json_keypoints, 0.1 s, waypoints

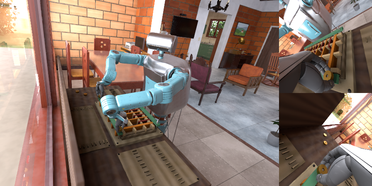R 546 -75 72, 1 0 -100, 21 -98 0, 23, tips 15 26 124, 23 64 126, 7 64 125. L 545 340 71, 0 -6 -100, 73 68 -4, 23, tips 16 -29 124, 24 -66 125, 6 -66 125. Base. Camera 815 962 586, -46 -79 -40, -88 45 13
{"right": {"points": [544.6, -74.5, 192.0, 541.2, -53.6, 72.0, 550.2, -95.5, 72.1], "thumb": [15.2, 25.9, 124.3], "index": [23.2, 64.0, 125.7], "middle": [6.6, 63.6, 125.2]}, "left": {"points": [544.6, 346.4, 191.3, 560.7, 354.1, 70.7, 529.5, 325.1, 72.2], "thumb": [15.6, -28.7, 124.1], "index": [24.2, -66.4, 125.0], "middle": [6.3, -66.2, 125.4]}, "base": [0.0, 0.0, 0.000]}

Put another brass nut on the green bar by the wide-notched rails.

{"right": {"points": [543.9, -74.0, 191.7, 542.8, -60.0, 71.6, 547.5, -88.2, 71.7], "thumb": [16.4, 35.4, 122.3], "index": [22.5, 58.1, 123.6], "middle": [6.3, 59.5, 124.1]}, "left": {"points": [544.9, 345.5, 190.7, 555.4, 349.2, 70.4, 533.5, 331.0, 71.3], "thumb": [14.7, -38.4, 121.3], "index": [23.6, -60.8, 123.5], "middle": [6.9, -61.2, 124.1]}, "base": [0.0, -0.4, 0.000]}
